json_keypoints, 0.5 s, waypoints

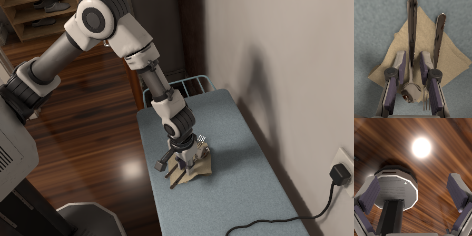R 679 -248 899, 0 0 -100, 0 -100 0, 96. L 522 354 906, 0 0 -100, -98 21 0, 22. Camera 840 -56 1701, -42 53 -74, 85 51 -11
{"right": {"points": [679.3, -247.6, 1019.0, 679.0, -189.7, 899.0, 679.0, -305.7, 899.1]}, "left": {"points": [523.0, 354.0, 1026.0, 502.1, 357.9, 906.0, 542.7, 349.2, 905.9]}}

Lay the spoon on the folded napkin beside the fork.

{"right": {"points": [679.0, -247.4, 1019.3, 678.9, -189.4, 899.3, 678.9, -305.4, 899.3]}, "left": {"points": [523.7, 341.3, 1089.7, 484.1, 349.1, 969.9, 561.8, 332.4, 969.5]}}
